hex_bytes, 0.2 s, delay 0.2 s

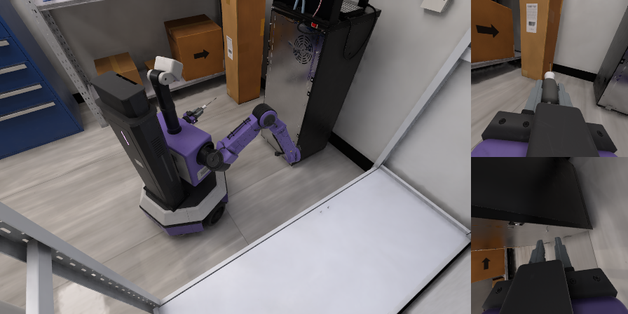R 333 1044 973, 24 55 80, 35 72 -60, 23. L -288 1021 1329, 60 0 80, 80 5 -60, 29. Base. Camera 1312, -2 76 65, 100 3 0

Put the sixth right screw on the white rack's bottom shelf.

7FA8067FC800800800C1A800800800800800800CA4800800800
